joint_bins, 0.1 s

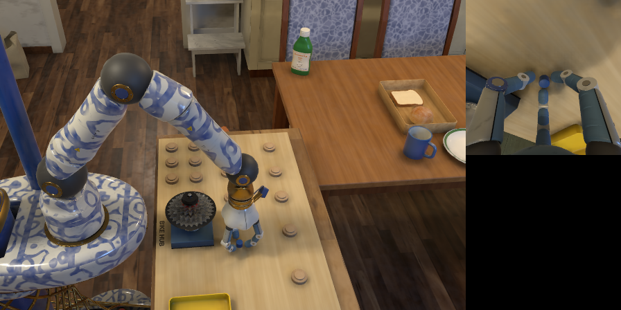R joints 17 29 8 115 -7 37 74, 468 -70 28, 0 -1 -100, 21 -98 0, 29, tips 0 -23 147, 19 11 146, -20 11 146. Torso joints 528. Base. Camera 353 -826 995, 9 75 -66, 99 -11 1

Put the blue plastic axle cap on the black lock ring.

128 128 128 128 128 128 128 48 128 130 129 126 127 128 130 127 128 128 128 128 128
